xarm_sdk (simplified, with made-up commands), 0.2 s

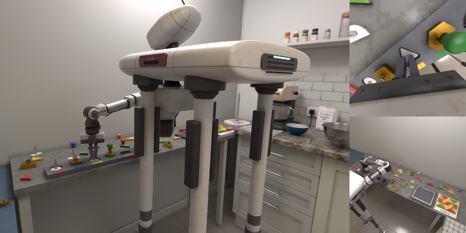R 558 201 904, 0 0 -100, -41 -91 0, 10. Base. Camera -514 539 1320, 76 -62 -19, -63 -78 2
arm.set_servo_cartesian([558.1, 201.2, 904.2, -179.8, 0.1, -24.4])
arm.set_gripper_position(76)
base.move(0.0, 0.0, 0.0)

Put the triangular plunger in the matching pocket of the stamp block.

arm.set_servo_cartesian([558.2, 201.2, 903.4, -179.7, 0.1, -24.5])
arm.set_gripper_position(215)
base.move(-0.2, -0.1, 0.0)
